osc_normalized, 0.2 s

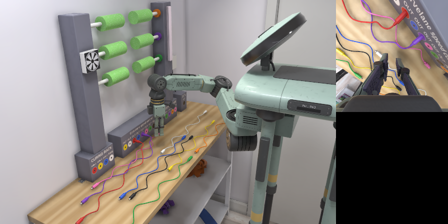R 626 13 95, 2 1 -100, 73 -68 1, 20. Base. Camera -65 1091 753, 46 -79 -40, -87 -49 -3

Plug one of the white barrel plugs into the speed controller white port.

[-0.047, 0.016, -0.007, -0.006, 0.000, 0.235, 0.67, 0.000, 0.000, 0.000]
